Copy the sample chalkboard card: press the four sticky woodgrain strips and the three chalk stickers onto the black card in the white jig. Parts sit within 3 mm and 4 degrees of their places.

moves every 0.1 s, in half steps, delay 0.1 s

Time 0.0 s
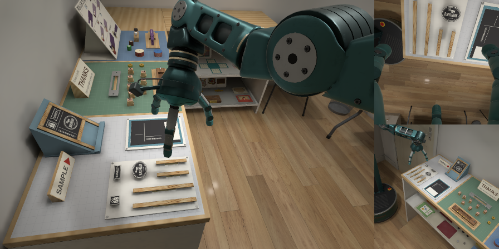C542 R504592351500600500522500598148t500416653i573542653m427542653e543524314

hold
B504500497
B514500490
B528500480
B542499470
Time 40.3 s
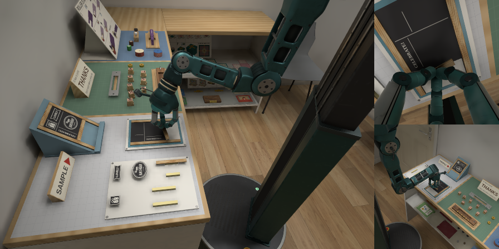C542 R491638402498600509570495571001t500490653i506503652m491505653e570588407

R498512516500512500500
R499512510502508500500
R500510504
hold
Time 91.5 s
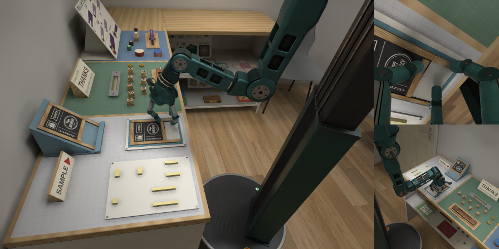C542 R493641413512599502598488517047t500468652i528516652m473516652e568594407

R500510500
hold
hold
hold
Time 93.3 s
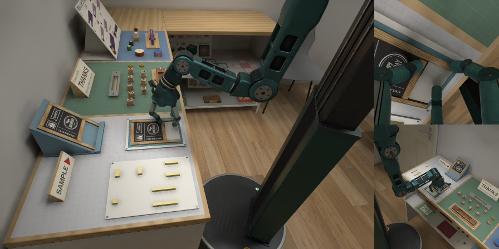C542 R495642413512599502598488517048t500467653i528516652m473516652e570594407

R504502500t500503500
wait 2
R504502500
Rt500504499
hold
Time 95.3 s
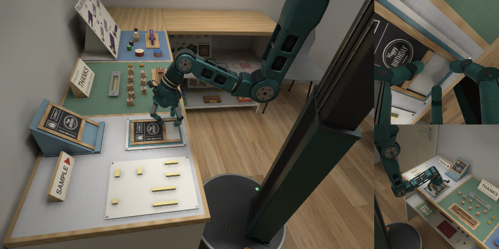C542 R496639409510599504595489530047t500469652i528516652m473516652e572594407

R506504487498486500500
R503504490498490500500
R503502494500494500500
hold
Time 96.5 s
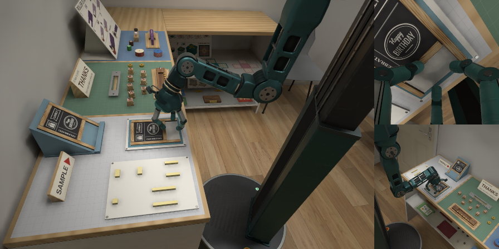C542 R498641406510599505591489541047t500469652i528516652m473516652e573594407

R500514500
R500514500
R502514502t500497501
R502512502500500498500t500496502
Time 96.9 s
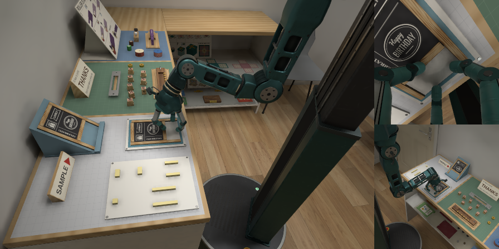C542 R498643405508600504591491541045t500471651i528516652m473516652e574594407

hold
Rt500495502
R504510502t500494503
R504500502t500493503
R502490502t500493503
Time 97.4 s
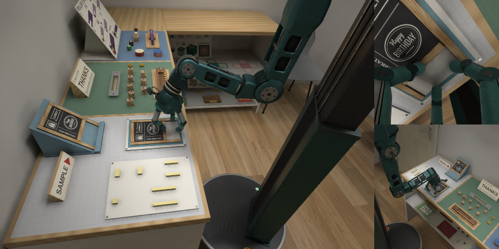C542 R498643405508600504591491541045t500471651i528516652m473516652e574594407

R494482499500498496500t500494502
R482476498500494498500
R464474496500488500500t500502499
R444476493500482500500t500504498
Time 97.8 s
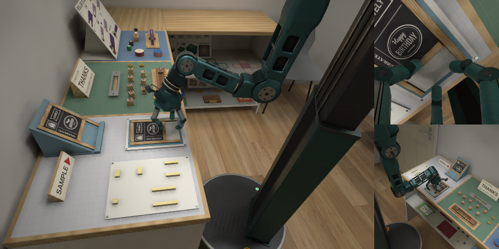C542 R497639406509599504590490543049t500464654i528516652m473516652e572594407

R421484490500474500500t500504499
R405492489500468500500
R409500489500470500500
R425506491500474500500
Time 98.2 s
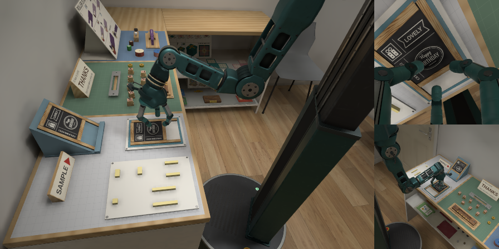C542 R482636404508599506581490557047t500468653i528516652m473516652e556591407

R446510494500482500500
R462512495500488502500
R478512499500492502500
R488512501
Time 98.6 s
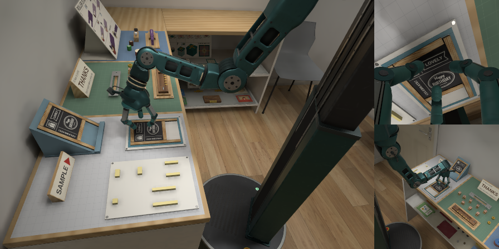C542 R469638402508599508572489568047t500468653i528516652m473516652e543587408

R496512500
R500516500
R502516500
R500516500
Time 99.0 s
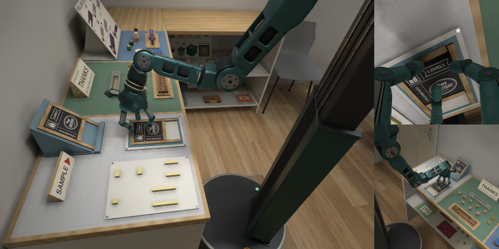C542 R468641402507599508571489570047t500468653i528516652m473516652e542586408

R500514500
R502514500t500499500
R502514502
Rt500497501
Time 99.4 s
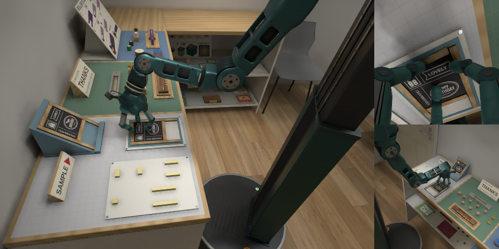C542 R468642402506600507571490570045t500471652i528516652m473516652e542586408

Rt500496501
Rt500495502
R504510502t500491502i503502500m497502500
R504500502t500484502i508504500m492505500
R502486502t500476501i512507500m487507500
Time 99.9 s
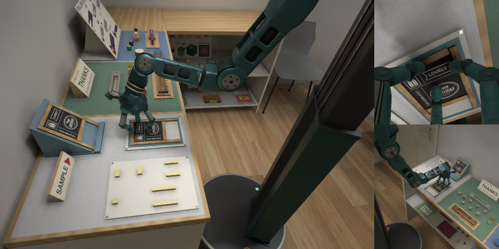C542 R468642402506600507571491570048t500469651i529517652m472516652e542586408

R500464502t500469500i515509500m485509500
R498442502t500478499i516509500m484509500
R500422502t500487500i516509500m483510500
R502412504t500491500i516509500m483510500
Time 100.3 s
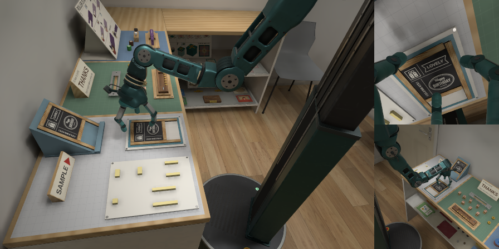C542 R468634403507599507571490570095t500438652i546526653m455526653e542586408

R502416504t500490501i516510500m483510500
R500430504t500485501i517510500m484509500
R500448504t500485501i515509500m485508500
R500460502
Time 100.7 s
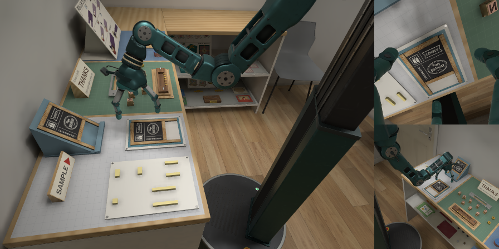C542 R468618403507599508571490570136t500423653i566538653m434538653e538584408

R500474502t500495500
R502484500t500498499
hold
hold
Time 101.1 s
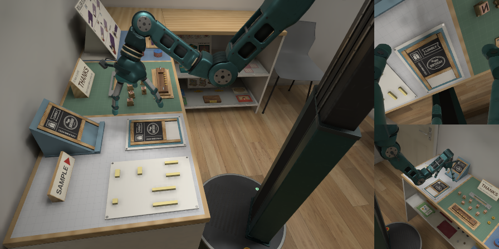C542 R468613404507599508571490570148t500416653i573542653m427542653e536583408

R498500500
hold
hold
hold
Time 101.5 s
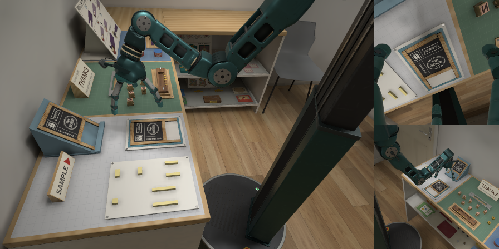C542 R468613404507599508571489570148t500415652i573542653m427542653e536583408

hold
hold
hold
hold
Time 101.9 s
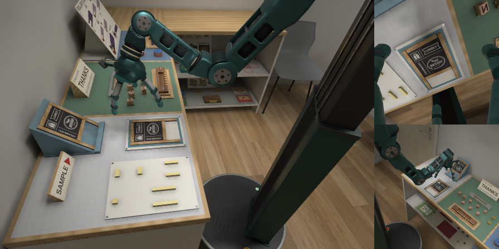C542 R468613404507599508571489570148t500415652i573542653m427542653e536583408

hold
hold
hold
hold
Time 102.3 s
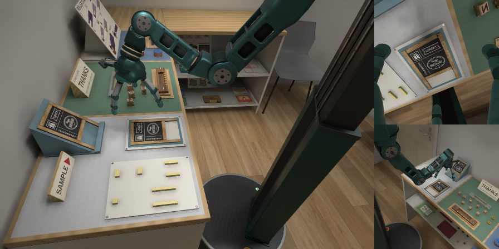C542 R468613404507599508571489570148t500415652i573542653m427542653e536583408

done
